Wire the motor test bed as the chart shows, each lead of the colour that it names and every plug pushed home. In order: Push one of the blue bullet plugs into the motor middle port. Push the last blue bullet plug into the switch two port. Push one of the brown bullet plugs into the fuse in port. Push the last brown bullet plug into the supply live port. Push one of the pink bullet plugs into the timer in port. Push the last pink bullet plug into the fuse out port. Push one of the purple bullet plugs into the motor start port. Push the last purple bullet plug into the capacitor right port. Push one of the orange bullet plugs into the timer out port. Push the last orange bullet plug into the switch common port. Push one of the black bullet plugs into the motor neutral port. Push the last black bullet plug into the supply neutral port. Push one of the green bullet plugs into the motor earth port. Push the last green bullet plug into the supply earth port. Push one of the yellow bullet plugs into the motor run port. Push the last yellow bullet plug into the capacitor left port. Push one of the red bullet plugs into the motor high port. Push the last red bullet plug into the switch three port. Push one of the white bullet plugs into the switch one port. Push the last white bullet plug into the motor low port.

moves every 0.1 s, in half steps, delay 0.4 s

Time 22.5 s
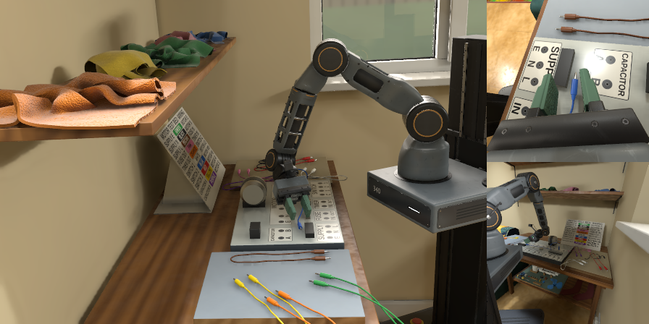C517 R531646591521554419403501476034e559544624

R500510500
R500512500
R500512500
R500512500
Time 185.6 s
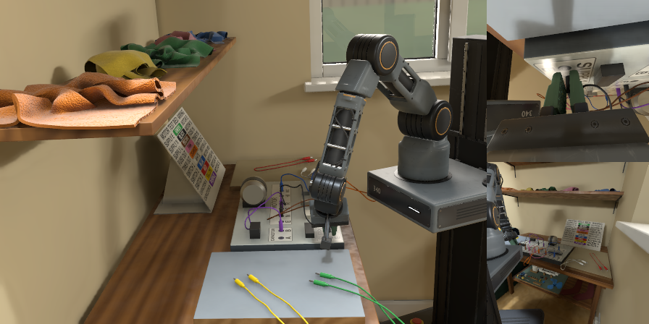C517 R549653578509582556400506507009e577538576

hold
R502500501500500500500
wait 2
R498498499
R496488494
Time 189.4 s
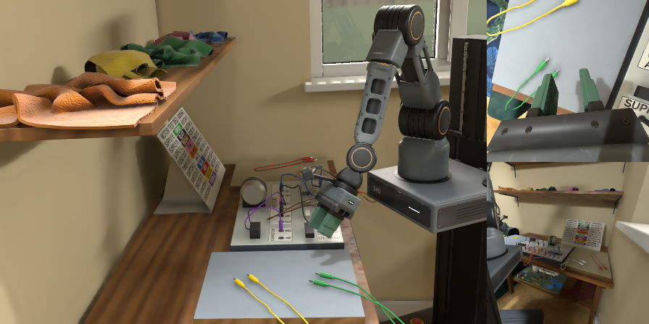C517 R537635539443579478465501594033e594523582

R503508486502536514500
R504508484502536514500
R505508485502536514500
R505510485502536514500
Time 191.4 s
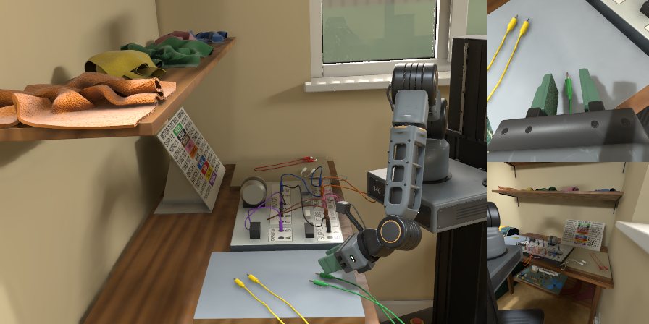C517 R539650528429555544553500585033e595553550

R500512500
hold
R500502500
R500500500500500500483
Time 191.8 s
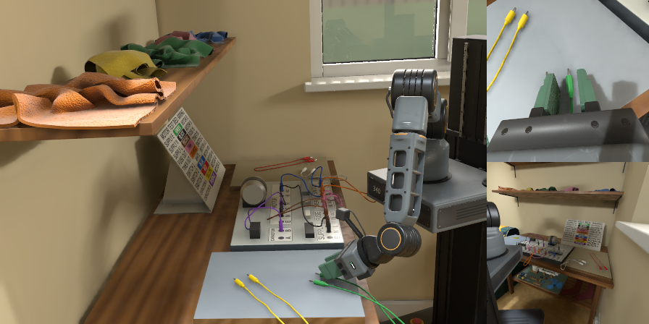C517 R539654527428555543552500585023e594556548

hold
hold
hold
hold
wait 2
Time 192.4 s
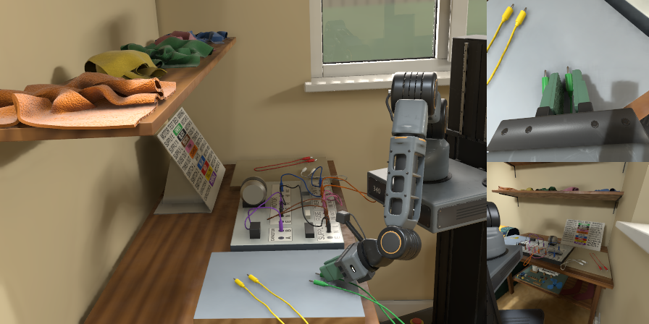C517 R539655527428555543552500586016e594557547

hold
R500480500
R500458500498496499500
R491442509494486495500
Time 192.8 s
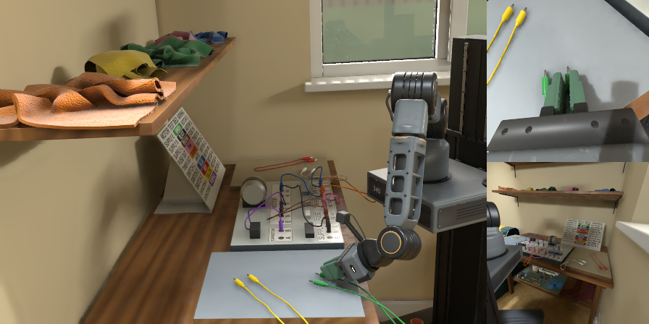C517 R539655527428555543552500586009e594557547

R480440522489476490500
R473448531487470487500
R473462536485468486500
R473472536486468484500
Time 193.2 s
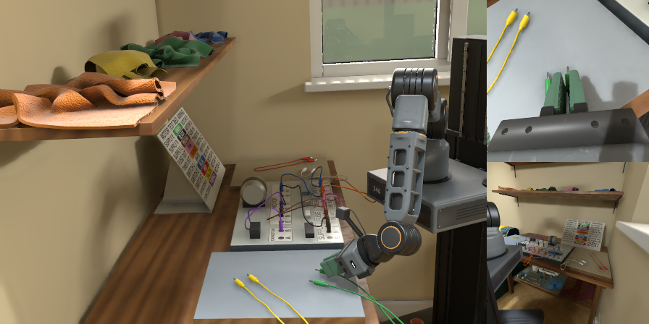C517 R539651527428555542551500586009e595554549

R475474537484468483500
R477474538484468483500
R479476539486466482500
R478474540487466480500
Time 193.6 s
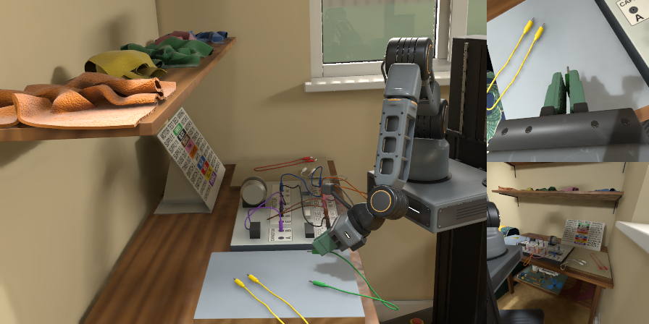C517 R534641533426564522533505594009e594538561

R479474543487468480500
R481474544490468479500
R484476546493470479500
R488478539495476482500
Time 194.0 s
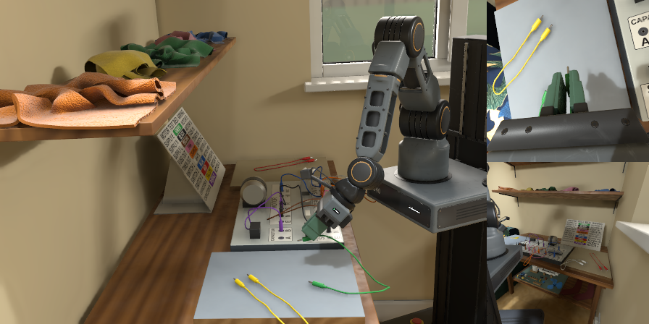C517 R529635540432574498511513599009e592527576

R491484527495482487500
R491488522499486488500
R492490525502488487500
R491486531504486484500
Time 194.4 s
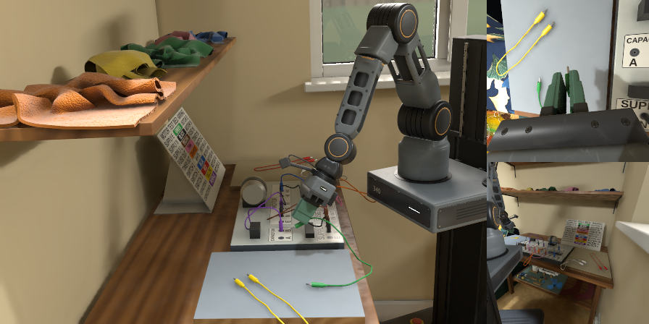C517 R525630550447582478490520597009e592521590

R489480541507480477500
R488478552511478472500
R489482555514478471500
R490488553517480470500
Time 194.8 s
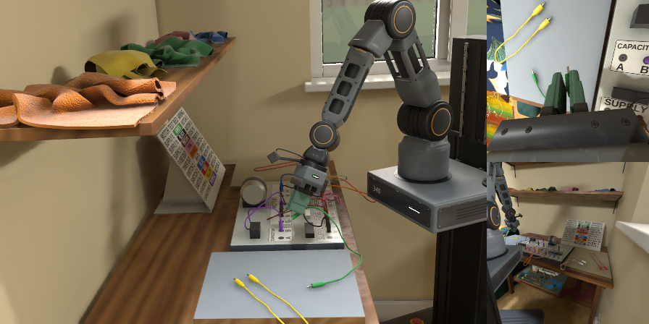C517 R524627555458586471481523595009e592519596

R490492553520480469500
R490496553521482470500
R491498554522482473500
R492502552522482473500
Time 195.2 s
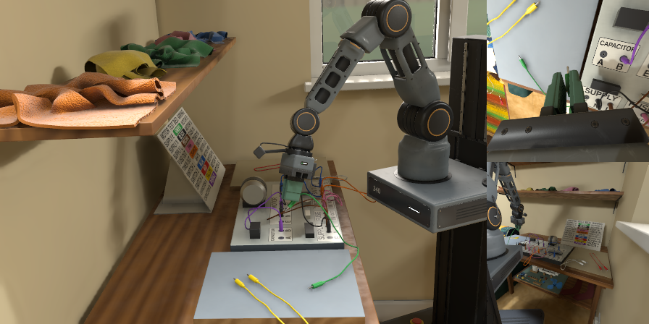C517 R522623565478594473471520593009e590518601

R490504551523484471500
R490508551525484472500
R491510549525484472500
R491514549525484472500
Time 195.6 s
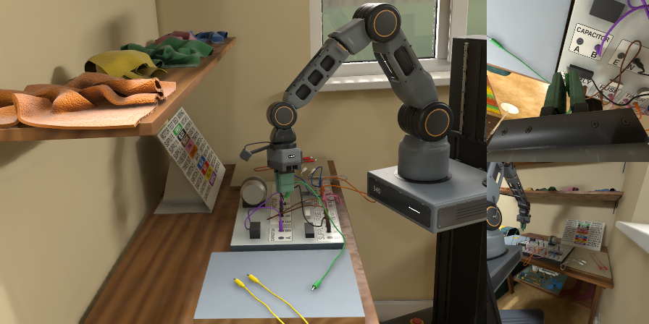C517 R520622577502599485462514591009e584521602

R491518549525484472500
R491526549525484472500
R492536547524484474500
R493550537520488478500
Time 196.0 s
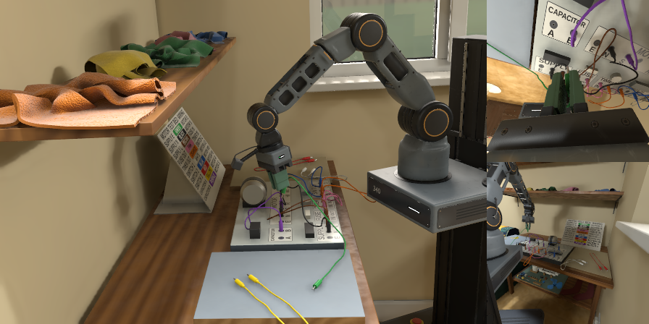C517 R518623588522597504453507588009e575527602

R496568522514492485500
R498568508508496493500
R500554500
R501530498
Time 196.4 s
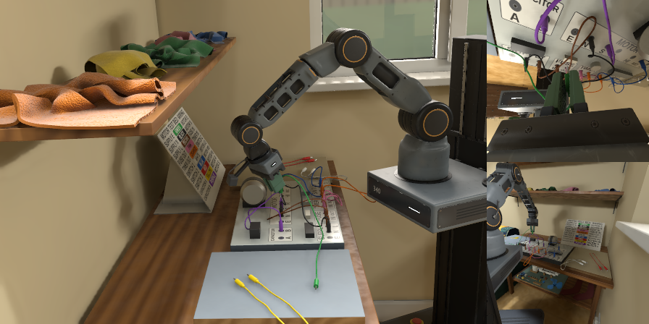C517 R516628598540589523445503583009e565537601

R501512498
hold
R500500500
hold
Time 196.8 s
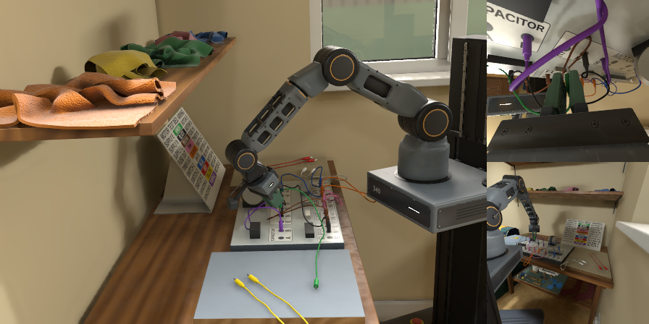C517 R516641601545584531442501581009e558547599

hold
R501512503498498499500
R502524505
R500526504498500499500
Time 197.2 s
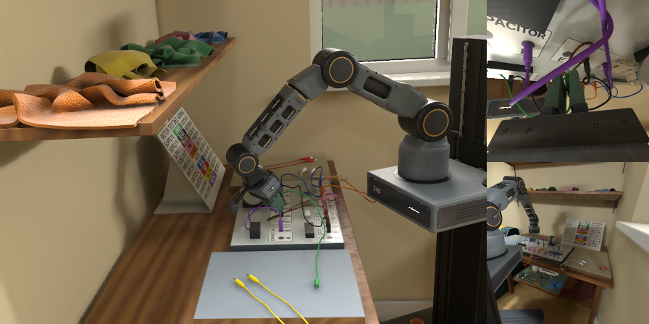C517 R516643601545584531442501581009e557547599

R499520502
R500516500
R500514500
R500508500
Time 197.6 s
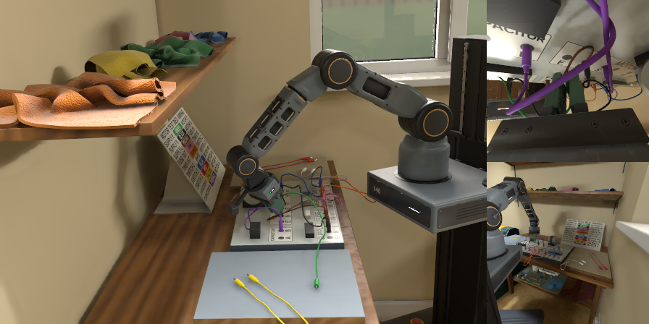C517 R516645601545584531441502581009e557549599

hold
hold
R500510500
R500516500
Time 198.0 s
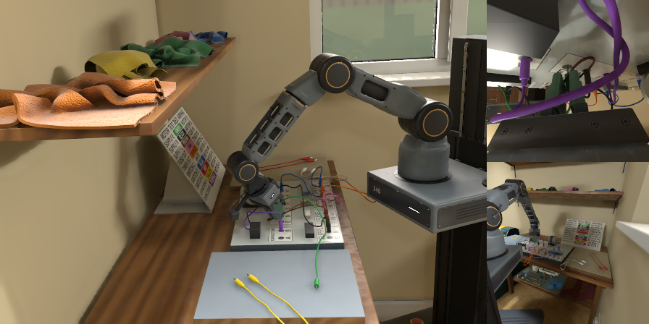C517 R516649601545584530442503581009e555551599

R500522500
R500522500
R502520501
hold
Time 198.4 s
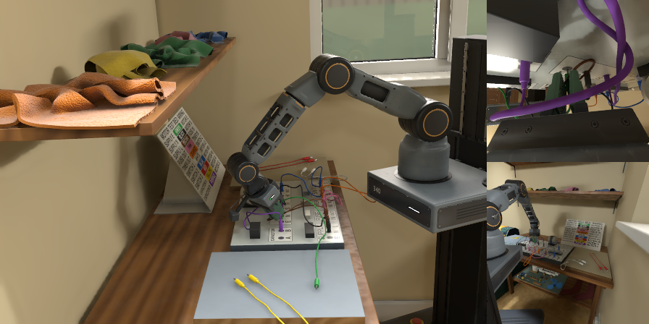C517 R516650601545584530442502581009e555551599

hold
R502504501
R502500501499500502510
R502500501500500500509
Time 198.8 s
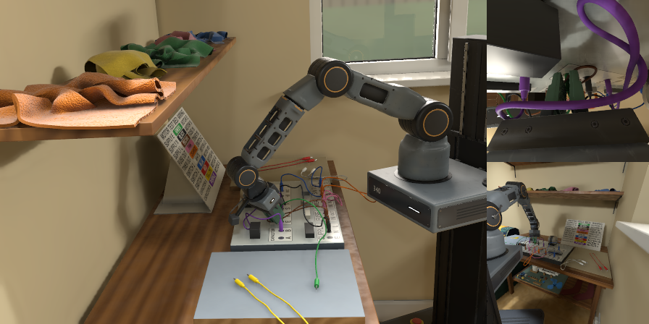C517 R516652601546584530442502581009e554553598

hold
R500500500
R498496499
R489484495
R479466488497500501500
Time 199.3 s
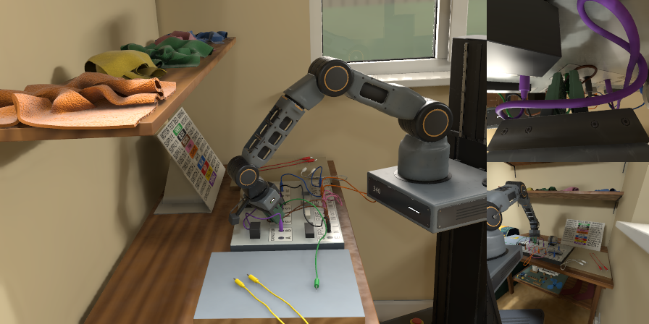C517 R516652601545584530441502581012e554553598

R474444472491496505500
R473432455482494509500
R481436444474492512500
R493450443470490512500
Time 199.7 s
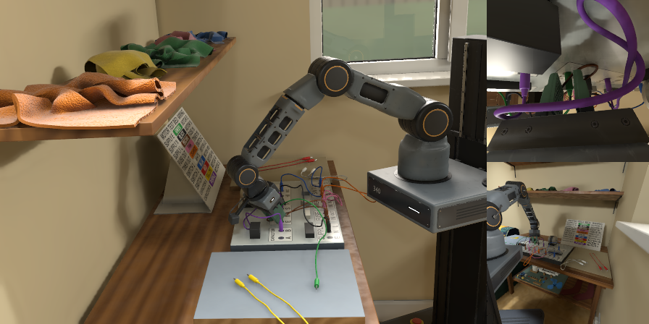C517 R515650601546584530442502581018e554553598

R500460442467488513500
R504464442466488514500
R507470441466488514500
R509474442466488514516
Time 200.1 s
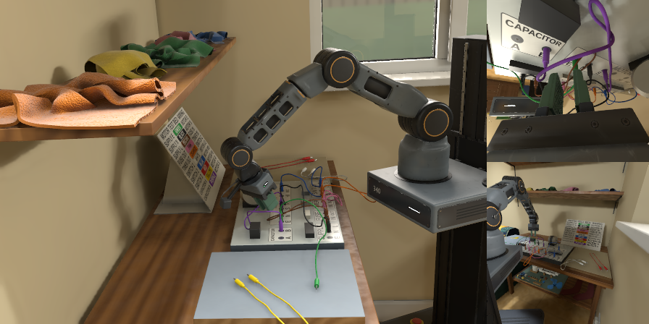C517 R510638593540589522438508578018e559546598

R510482443468488515500
R512486444468490515500
R515492443468490515500
R516494441466488514500
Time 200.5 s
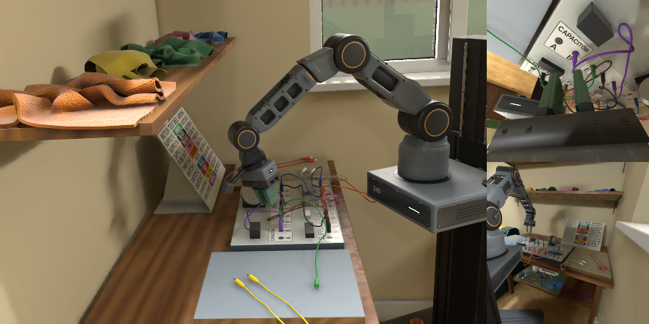C517 R511630580529596503430519569018e565538597

R518498442468488515500
R517502444468490515500
R519508443467490517500
R521512444469490518500
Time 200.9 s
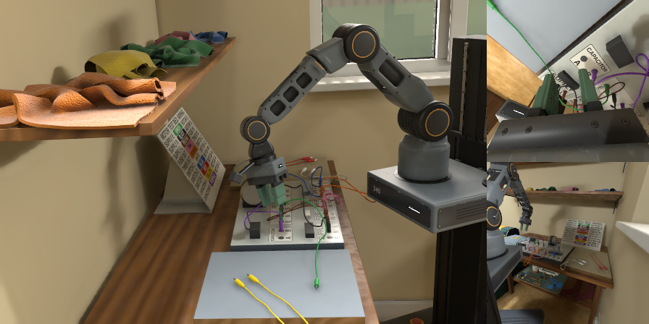C517 R513627568518597483422525557034e571532597

R524516443469488518500
R525518441469488518500
R524520443471490519500
R526518444472490520500
